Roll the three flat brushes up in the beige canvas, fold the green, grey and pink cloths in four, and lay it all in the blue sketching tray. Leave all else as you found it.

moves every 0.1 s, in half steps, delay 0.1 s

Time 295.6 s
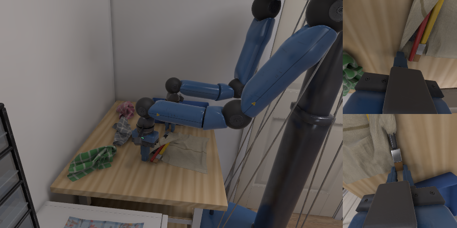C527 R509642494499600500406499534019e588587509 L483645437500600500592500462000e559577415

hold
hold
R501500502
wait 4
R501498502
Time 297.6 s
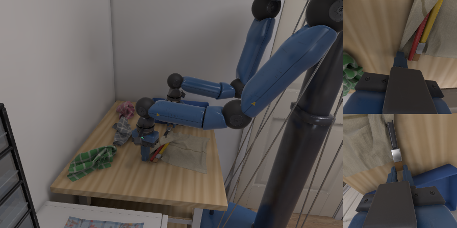C527 R511638499499600500406499534019e590587510 L484645437501600501592500462000e559577415

R503492512
R503492512
R503490510
R503490510
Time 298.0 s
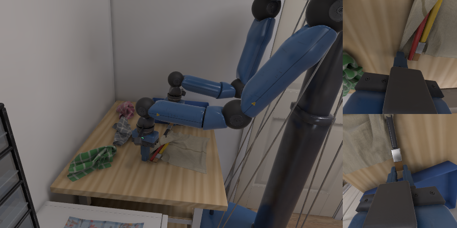C527 R511637501499600500406500534019e590587510 L484645438501600501592500462000e559577415

R503492512
R505492511
R504490509
R503490510
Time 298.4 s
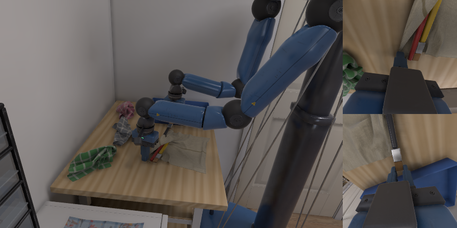C527 R512635503499600500406499534019e591587510 L484645438501600501592500462000e559577415

R503492512
R503494512
R503494512
R505494513
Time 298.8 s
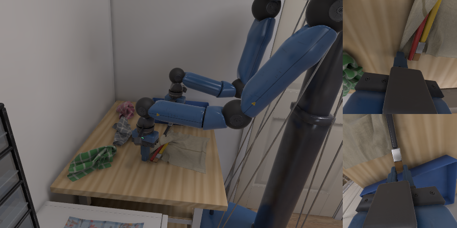C527 R513633505499600500406499534019e592587510 L484645437501600501592500462000e559577415

R505496513
R504496514
R503496512
R503498512
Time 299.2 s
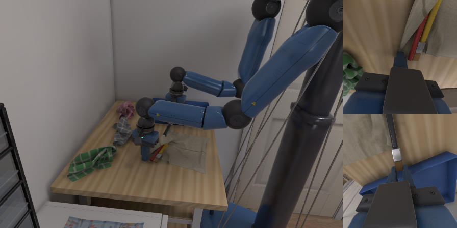C527 R514633507499600500406499534019e592588511 L484645437501600501592500462000e559577415

R504498514
R504498514
R503498512
R503498512
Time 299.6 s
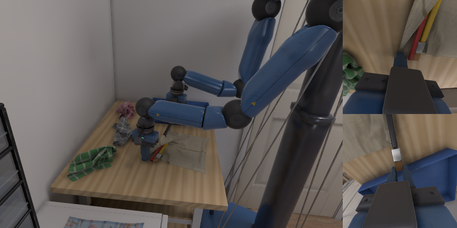C527 R515632509499600500406500534019e593588511 L484645437501600500592500462000e559577415

R504498514
R504498514
R503498512
R503500512
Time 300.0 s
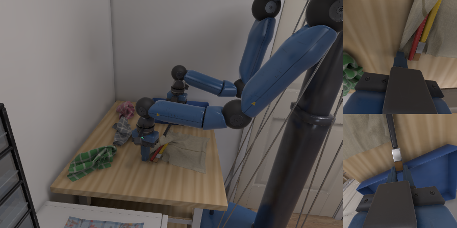C527 R515632512499600500406499535019e594588511 L484645437501600500592500462000e559577415

R503500512
R503498512
R505498511
R505500511
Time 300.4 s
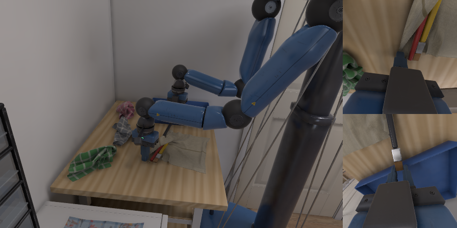C527 R516632514499600500406499535019e595588511 L484645437501600500592500462000e559577415

R503500512
R501498512
R504498514
R504498514
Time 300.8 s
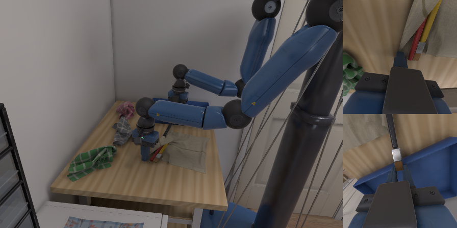C527 R517632516499600500406500535019e595588511 L484645437500600500592500462000e559577415

R503498512
R503498512
R503500512
R503500512
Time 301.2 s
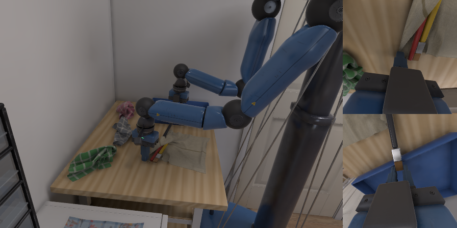C527 R518632519499600500406499535019e596588511 L484645437500600500592500462000e559577415

R503498512
R503498512
R503500510
R503500510
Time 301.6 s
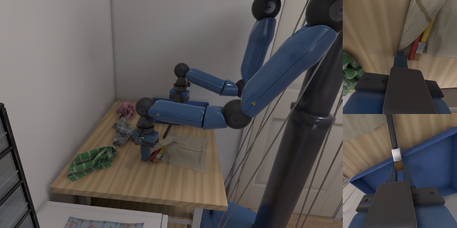C527 R519632521499600500406499534019e597588511 L484645437500600500592500462000e559577415

R503500510
R502500508
R502500506
R501500504
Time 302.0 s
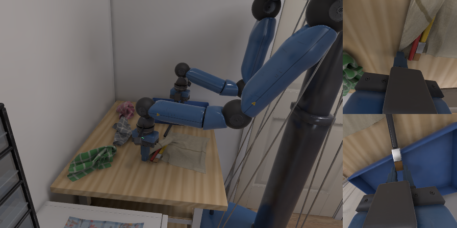C527 R520632523499600500406499534019e597588511 L484645437500600500592500462000e559577415

hold
hold
R498500501
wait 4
R499496498492500502490 L501506498
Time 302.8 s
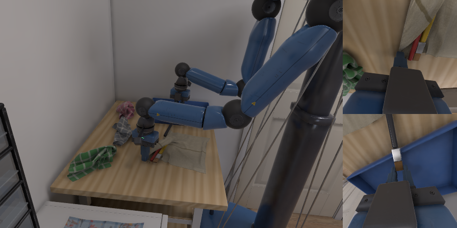C527 R520632524499600500406499534019e597588511 L483645437500600500592500462000e559577415

R503492497483500507500 L501502498
R507492496481500507500 L501496498
R511494495481498507500 L499492498498500501510
R516496490487496505500 L499488498500500500508
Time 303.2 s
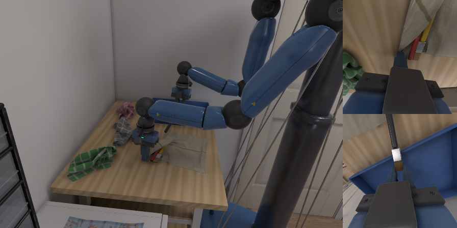C527 R521630523495599489406500534019e599588511 L484644437501600500592499462000e560578415

R522500482494494502500 L500486500500500500512
R525502469498492501500 L499486498
R528502457498494501500 L499486498500500500512
R530502449496494501500 L499486498
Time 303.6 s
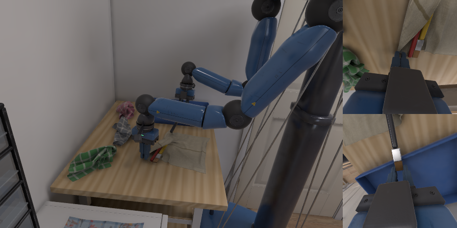C527 R526630518494599484405499530019e604588510 L483641437501600500592499462006e560578415

R530502442496494501500 L499486498500500500517
R528502441498496501500 L499486496
R522504443498496501500 L499486496
R519506439498496501500 L498484494
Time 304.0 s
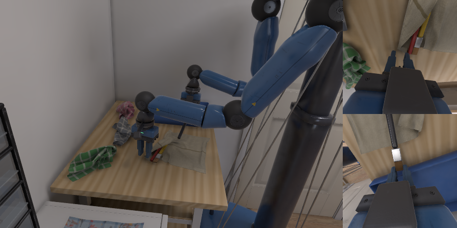C527 R532631506495598482404499526019e613587510 L483638436501600500592499462024e560578415

R516506436500496500500 L496482493
R513510432502498499500 L497482490
R513514432501498498500 L497484488
R511516441502496499500 L497486490
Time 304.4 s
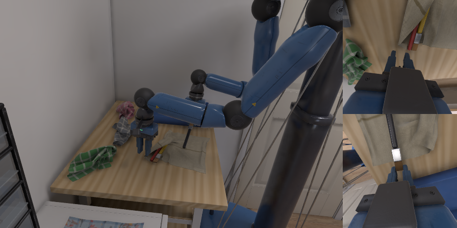C527 R535633491495599484403499524019e616586513 L483635434500600500592499462024e559578414

R507518455504496499500 L498488492
R504524474508498498500 L498492494
R501528487514500496500
R501530496517500495500 L499498498
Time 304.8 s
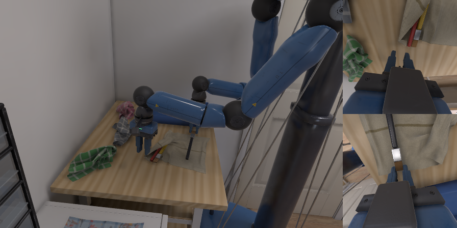C527 R537638483497599489402499522019e614587516 L482632433501600500592499462024e559578413

R501528498515500496500
R502524499512500497500
R500516500508500498500 L502498499
R500510500
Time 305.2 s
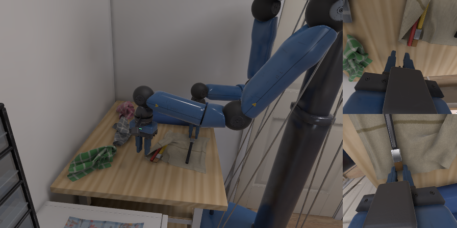C527 R537644482499600498402500522019e611587515 L482632433501600500592499462024e559578413

R500506500502500499505
R500504500502500499500
R500502500502500499510
R500500500500500500504
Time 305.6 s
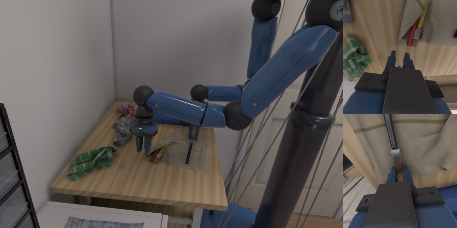C527 R537645482500600500402500522026e610587515 L482632433501600500592499462024e559578413

L500500500
hold
R501498502502500499492
hold
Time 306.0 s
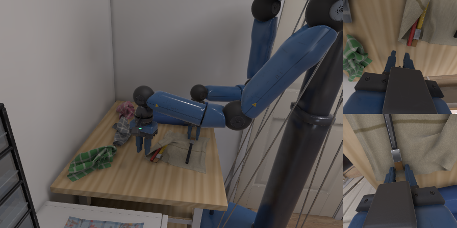C527 R537645482500600500402500522025e610587515 L482632433501600500592499462024e559578413

R500500500
hold
R500500500498500501509
hold
hold
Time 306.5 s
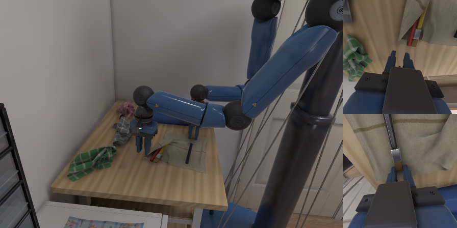C527 R537645482500600500402500522021e610587515 L482632433501600500592499462024e559578413

hold
R500496500
R499484498
R498472499
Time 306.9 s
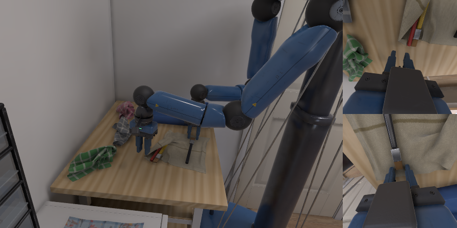C527 R537644482500600500402500522030e610587515 L482632433501600500592499462024e559578413

R498466501
R498466501
R498478501
hold
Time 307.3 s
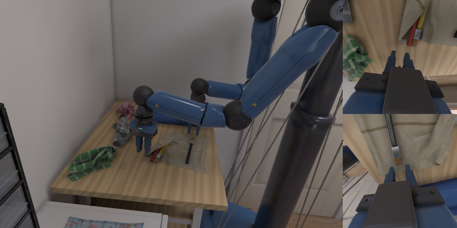C527 R536637482500600499402500522030e609587515 L482632433501600500592499462024e559578413

hold
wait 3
R501500498
hold
hold
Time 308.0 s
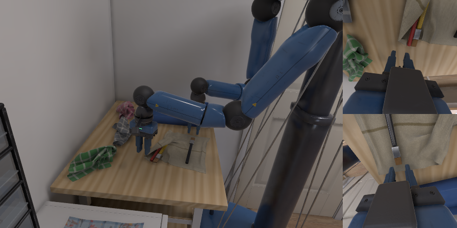C527 R536637482500600500402500522030e609587515 L482632433501600500592499462024e559578413

hold
R490498501500506500500 L502502506
R478496502500514500496 L503502510
R466496503500520500500 L502504514
R459498502500524500494 L503508518500500500503
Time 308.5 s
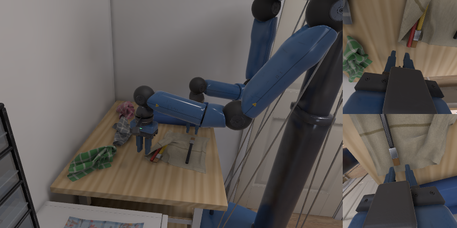C527 R534636482500600499404500527030e607588514 L483633434501600500592499462024e559578414

R457496501500524500500 L503510520
R457498501500522500500 L505510519
R455506501500520500500 L507512519
R455512501500518500500 L509518518
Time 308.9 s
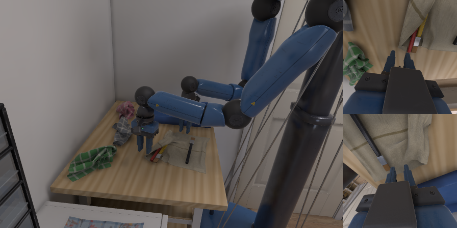C527 R525636483500600499410500543024e599588510 L483635438501600500592499462027e559577415

R461518500501514502500 L508518516
R471522499501510502500 L505516513
R485522500500506500500 L503512505
R496518501 L502508501
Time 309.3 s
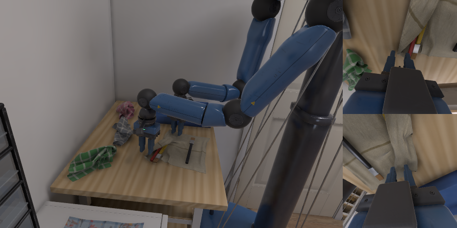C527 R516640483500600500415500553024e592587508 L485638441501600500592499462027e560578416

R500514500
R500510500 L500502500
hold
hold
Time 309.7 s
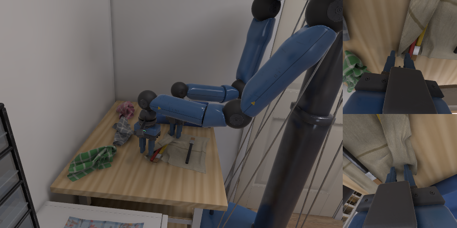C527 R515643483500600500416500554024e591587508 L485640442501600500592499462027e560578416

hold
R502502499
R502504499
R500504500
R500504500
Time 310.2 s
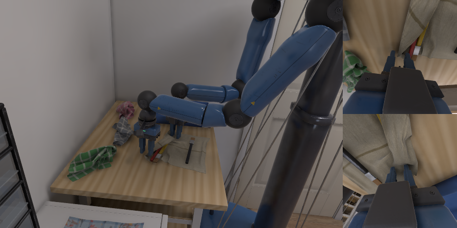C527 R515644483500600500416500554024e592587508 L485640442501600500592499462027e560578416

hold
R500502500
hold
hold
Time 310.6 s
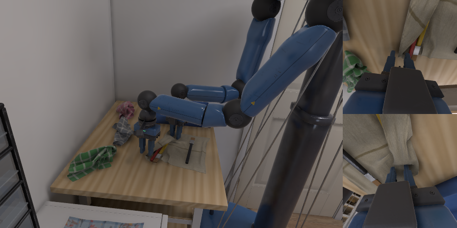C527 R515645483500600500416500554024e592587508 L485640442501600500592499462027e560578416

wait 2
L500504500
L500508500500500500497
L498510501
L498512501
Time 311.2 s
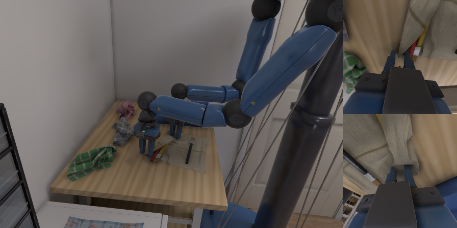C527 R515645483500600500416500554024e592587508 L485641442501600500592499462027e560578416

L500512500
L500510500
L498510501
L499508502
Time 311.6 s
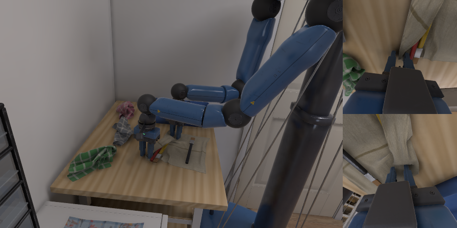C527 R515645483500600500416500554024e592587508 L485644442501600500592499462024e560577417

hold
L500500500
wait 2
L500500500
R500502500 L500502500
L500504500
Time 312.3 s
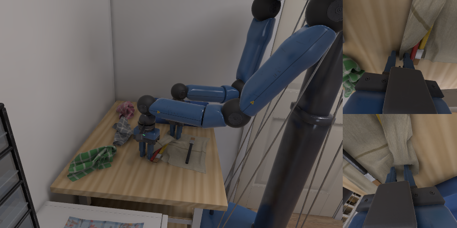C527 R515645483500600500416500554024e592587508 L484645442501600500592499462024e559577417

R500504500
L500504500
hold
R500504500500500500496 L500502500500500500497
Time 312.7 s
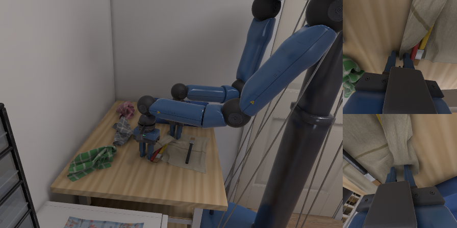C527 R515645483499600500416500554024e591587508 L484645442500600500592499462024e559577417

R499504502 L502502499
R497504503502500499490 L504502499500500500493
R497504503502500499490 L504502499
R497502503500500500500 L504502499500500500497
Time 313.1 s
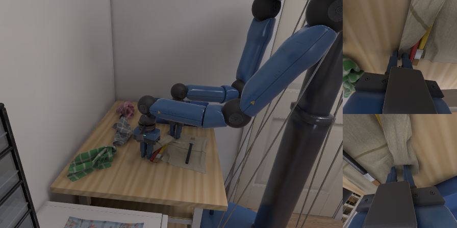C527 R515645483500600500416500554015e591587508 L485645442500600499592499462017e560577417

R497502503 L503502497
R497502503500500500496 L503502497500500500496
R497504503 L506502498
R494504502 L504502499500500500497
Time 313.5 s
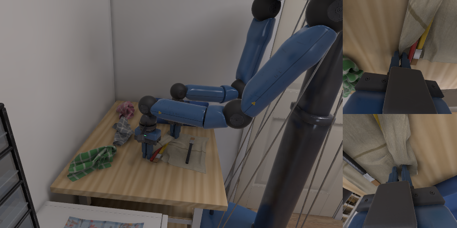C527 R515645483500600500416500554014e591587508 L486645441500600499592500462010e561578416

R494506502500500500490 L504502499
R495504503 L501502498
R497504503500500500505 L501502498
R497506503 L502502499500500500495
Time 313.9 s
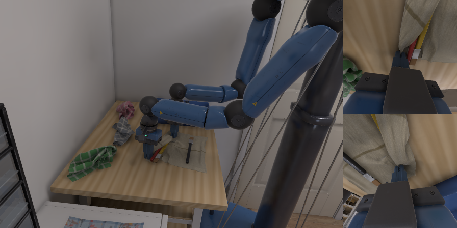C527 R514645484500600500416500554002e590587508 L486645441500600499592500462003e561578416

L502500499
hold
R500504500500500500495 L500502500
hold
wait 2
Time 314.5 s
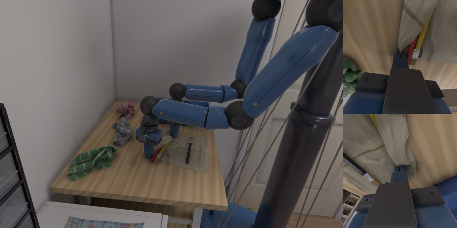C527 R513645484499600500416500554003e590587508 L487645441500600499592500462002e562579416

hold
hold
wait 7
R499496502 L498500501
R499490502501500498500 L498496499502500499500
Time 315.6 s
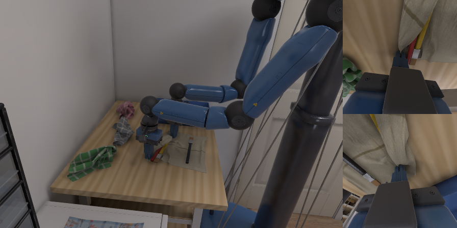C527 R513645484499600500416500554001e590587508 L487645441500600499592500462002e562579416

R496484501 L496492499
R496478501 L496488501
R496480501 L498488501
R498486501 L500492500
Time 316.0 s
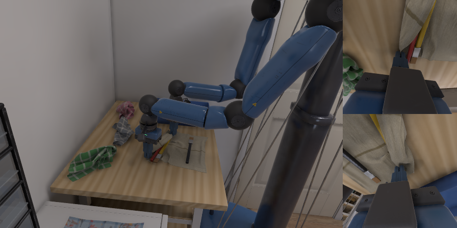C527 R513641484500600500416500554001e589587507 L486643441500600500592500462002e562578416

L500496500
hold
hold
hold
R494490502500498500500 L498496501500498500500
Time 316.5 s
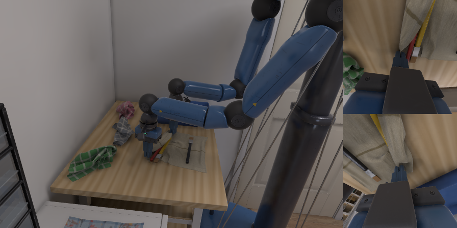C527 R512640484500600500416500554001e589587507 L486642441500600500592500462002e562578416

R489482505500496500500 L498494499
R483478507500492500500 L496492499500498500500
R479476506500490500500 L496490499500496500500
R475480507500490500500 L494490500500496500500
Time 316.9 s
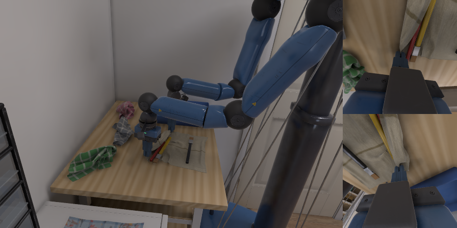C527 R509636485500600500413500550001e586587507 L485641441500600500593500463002e561578416

R475486507500488500500 L493492498500496500500
R473492509500486500500 L494496500500496500500
R470498510500486500500 L494498500500494500500
R466502511500486500500 L494498500500492500500
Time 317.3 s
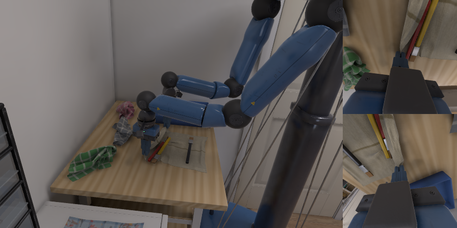C527 R504633487500600500409500542001e581586506 L484640440500600500594500466002e560577416

R466504513500484500500 L491498498500492500500
R466504513500484500500 L489498499500492500500
R465506509500484500500 L489498499500492500500
R467510509500486500500 L489500499500490500500
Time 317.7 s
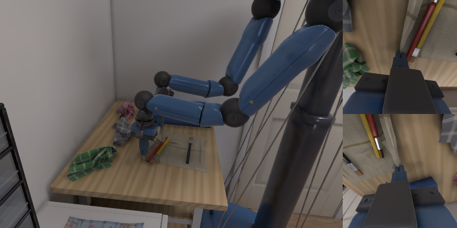C527 R496634490501600500405501531001e574584506 L482639440501600500596500472002e558576416

R471512508501486502500 L487504499500490500500
R473516507501486502500 L485506500500490500500
R473520507500488500500 L484506500500488500500
R475522507500490500500 L485508500500488500500
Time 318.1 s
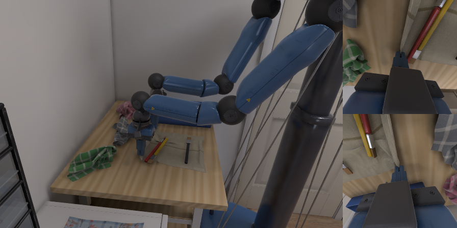C527 R489638491500600500402500520001e568582505 L479640440501600500598499480002e555575417

R479520506500490500500 L485508500501490502500
R481516507500492500500 L485508500501492502500
R485512506501494502500 L487510499500494500500
R489510505501494502500 L489508499500494500500
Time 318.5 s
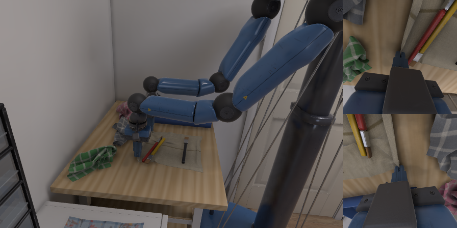C527 R484642493501600500401501514001e563580505 L475642440500600501599500487002e552573417

R491506504 L489504499
L496502499
R501502502
hold
